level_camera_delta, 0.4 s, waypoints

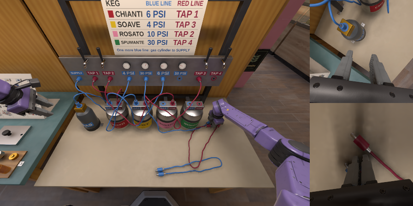R 409 720 441, 17 98 3, 17 0 -99, 9. L -473 408 329, 15 94 31, 36 24 -90, 38. Base. Head 1 48. Camera 738, 0 74 67, 100 0 0

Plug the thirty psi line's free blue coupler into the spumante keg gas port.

R500489503500498500492 L500500500 B500500500
